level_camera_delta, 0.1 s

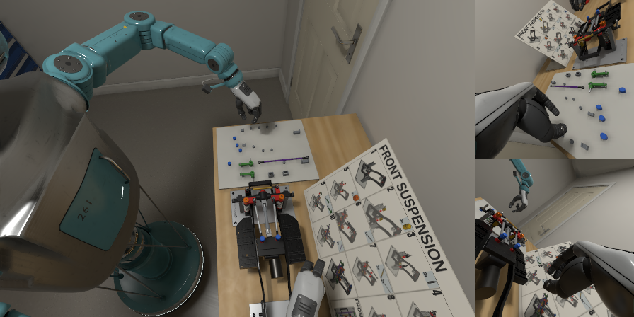R 127 587 79, 36 82 43, 31 -55 78, 12, tips 15 33 124, 21 60 125, 4 60 125. L 4 628 583, 0 100 1, -86 0 51, 10, tips 15 -29 124, 16 -65 125, 7 -43 74. Base. Camera 732, -5 83 55, 100 6 0

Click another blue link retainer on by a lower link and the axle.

R500500500500500500499t500500499i500500500m500500500 L460511490499516500501t500500500i500500500m500500500
